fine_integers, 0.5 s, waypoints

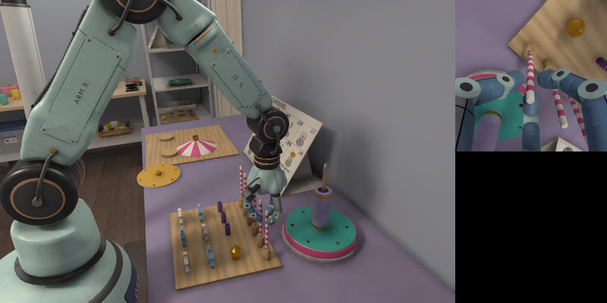R 429 4 150, -1 0 -100, -18 98 0, 17, tips 0 -17 145, 14 8 146, -14 8 145. Base. Camera 186 -549 616, 24 87 -42, 96 -29 -5
42910,401,14999,2851,-31233,8,1729,0,-1711,14549,1418,805,14550,-1433,821,14540,0,0,0

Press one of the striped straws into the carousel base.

42899,402,14527,2849,-31250,12,979,0,-1292,14619,1002,545,14672,-1042,665,14663,-2,14,0
